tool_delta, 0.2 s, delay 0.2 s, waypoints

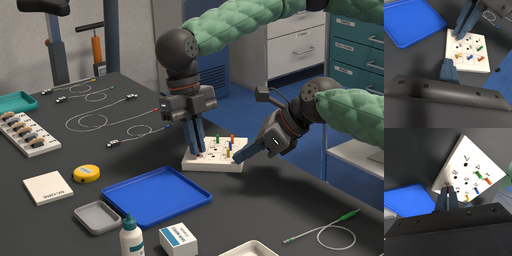R -24 598 1198, 15 97 -21, 83 0 56, 6. L 62 602 1155, -74 64 21, 27 0 96, 0. Camera 1437, -2 42 91, 100 6 0

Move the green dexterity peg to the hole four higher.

R499500498500500501509 L497500504500498499501
